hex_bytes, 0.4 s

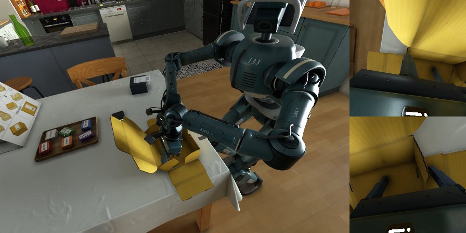R -127 615 562, -37 92 -15, -38 0 93, 110. L -92 547 383, -31 94 -12, -36 0 93, 0. Base. Camera 1392, -6 66 75, 100 9 0

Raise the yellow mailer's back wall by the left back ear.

8008008008008008000046CC8087FE80D8587FFFFF800800800
